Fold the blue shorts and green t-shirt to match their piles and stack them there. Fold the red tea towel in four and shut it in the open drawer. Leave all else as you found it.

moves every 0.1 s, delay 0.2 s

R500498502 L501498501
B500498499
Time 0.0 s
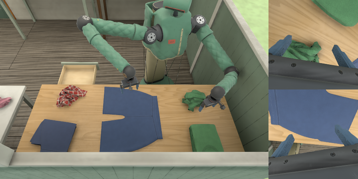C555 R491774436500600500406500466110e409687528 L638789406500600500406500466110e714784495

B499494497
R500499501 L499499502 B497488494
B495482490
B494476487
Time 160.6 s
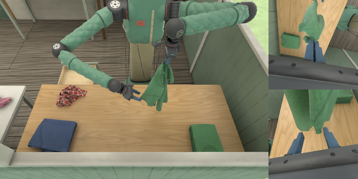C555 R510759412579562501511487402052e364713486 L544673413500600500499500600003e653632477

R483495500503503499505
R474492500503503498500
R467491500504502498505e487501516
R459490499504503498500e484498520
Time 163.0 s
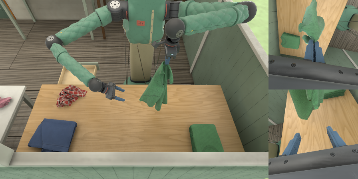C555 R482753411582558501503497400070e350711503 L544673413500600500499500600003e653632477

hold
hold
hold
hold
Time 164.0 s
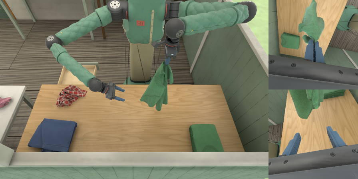C555 R482753411582558501503497400070e350711503 L544673413500600500499500600003e653632477

hold
hold
hold
hold
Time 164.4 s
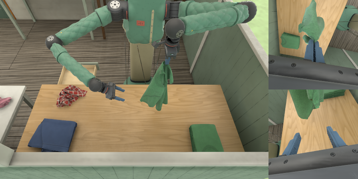C555 R482753411582558501503497400070e350711503 L544673413500600500499500600003e653632477

hold
hold
hold
hold
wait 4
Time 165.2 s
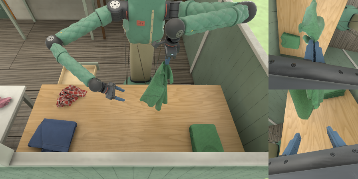C555 R482753411582558501503497400070e350711503 L544673413500600500499500600003e653632477

hold
hold
hold
hold
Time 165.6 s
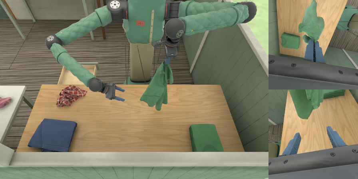C555 R482753411582558501503497400070e350711503 L544673413500600500499500600003e653632477

hold
hold
R501498500 L501498502500503500500
R501498499500499500500 L501498502500507500500
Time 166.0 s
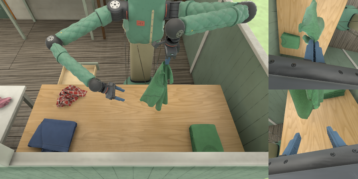C555 R482753411582558501503497400070e350711503 L544673413500600500499500600003e653632477

R502497497500498499500 L501498502500511500500e494504494
R502496496 L501498502500514500500
R502496496501498500500 L501497503500515500500
R502496496 L502497503500515500500
